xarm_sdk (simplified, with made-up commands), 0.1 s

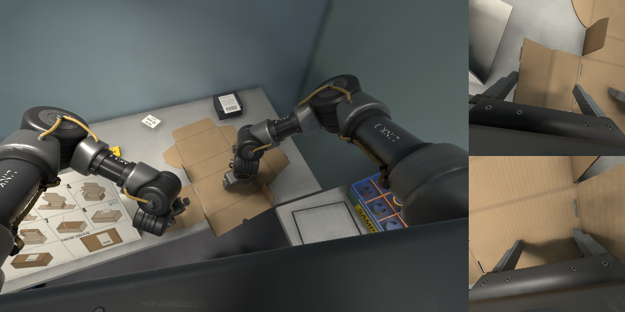R 468 -77 17, 20 7 -98, 34 -94 0, 99. L 376 171 65, 42 4 -91, 29 -95 9, 110. Base. Head -9 57. Camera 116 -10 757, 54 -8 -84, -15 -99 0
right.set_servo_cartesian([467.8, -76.6, 16.5, 179.9, -12.2, 19.9])
right.set_gripper_position(768)
left.set_servo_cartesian([375.9, 170.7, 65.2, 174.2, -24.2, 19.4])
left.set_gripper_position(850)
base.move(0.0, 0.0, 0.0)
head.move(-8.6, 57.3)

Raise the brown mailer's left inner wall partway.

right.set_servo_cartesian([467.9, -76.5, 7.6, 179.9, -12.0, 19.9])
right.set_gripper_position(769)
left.set_servo_cartesian([382.6, 154.1, 100.1, 171.8, -23.0, 19.4])
left.set_gripper_position(773)
base.move(-0.1, 0.0, 0.0)
